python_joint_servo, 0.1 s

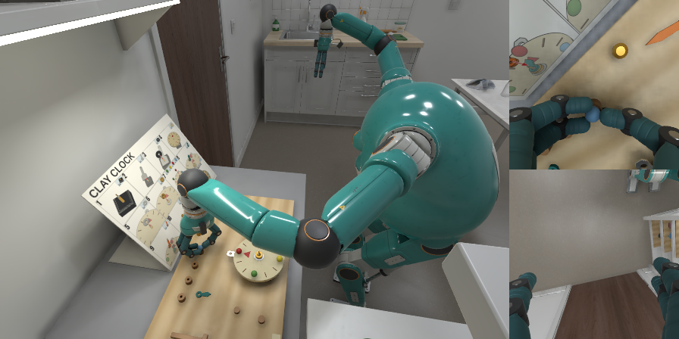R joints 7 107 47 96 -70 114 112, 386 -471 263, 0 0 -100, 0 100 0, 126, tips 0 -75 146, 12 74 147, -12 74 147. L joints 62 82 -30 86 -101 92 -109, 528 488 25, 5 8 -100, -57 -82 -9, 7, tips 0 14 129, 12 -10 130, -12 -11 130. Torso joints 385. Base. Camera 208 841 645, 30 -73 -61, -93 -36 -3
right.servo_j([0.127, 1.866, 0.822, 1.679, -1.229, 1.992, 1.952])
right.gripper.move(0.126)
right.move_thumb(0.000, -0.075, 0.146)
right.move_index(0.012, 0.074, 0.147)
right.move_middle(-0.012, 0.074, 0.147)
left.servo_j([1.078, 1.439, -0.515, 1.493, -1.756, 1.604, -1.894])
left.gripper.move(0.007)
left.move_thumb(0.000, 0.014, 0.129)
left.move_index(0.012, -0.010, 0.130)
left.move_middle(-0.012, -0.011, 0.130)
torso.move(0.385)
base.move(0.000, 0.000, 0.000)

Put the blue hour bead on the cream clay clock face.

left.servo_j([1.076, 1.438, -0.516, 1.492, -1.757, 1.602, -1.894])
left.gripper.move(0.003)
left.move_thumb(0.000, 0.012, 0.129)
left.move_index(0.012, -0.009, 0.130)
left.move_middle(-0.012, -0.009, 0.130)
